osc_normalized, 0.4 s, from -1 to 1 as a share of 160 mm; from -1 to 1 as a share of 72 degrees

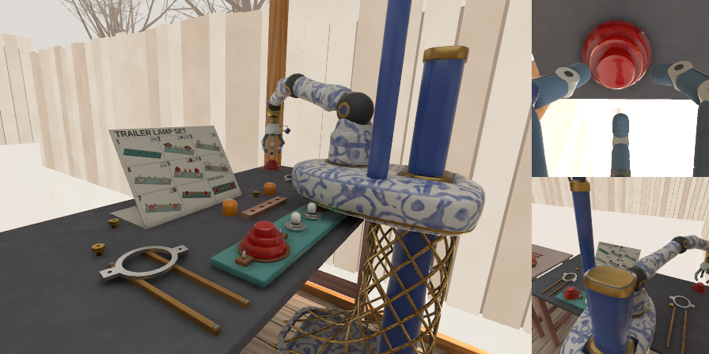R 588 -363 99, 0 0 -100, 50 86 0, 61, tips 0 -38 146, 33 19 146, -33 20 146. Base. Camera -212 921 319, 53 -82 -23, -83 -55 3

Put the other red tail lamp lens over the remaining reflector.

[0.007, -0.021, -0.139, 0.000, 0.000, 0.000, 0.14, 0.000, 0.000, 0.000, 0.000, 0.000, 0.000, 0.000, 0.000, 0.000, 0.000, 0.000, 0.000]
